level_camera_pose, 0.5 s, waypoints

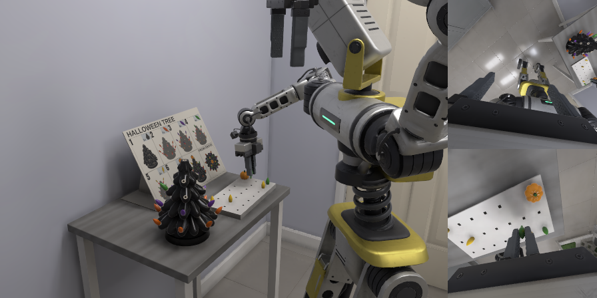R 101 589 1401, 10 99 -8, 64 0 76, 12. L 104 78 691, 0 100 0, -14 0 99, 110. Base. Camera 669, 0 34 94, 100 0 0
R525647600510599492564500576012 L526520423500600500486500599110 B500500500

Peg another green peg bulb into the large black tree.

R511632559505599513574488566000
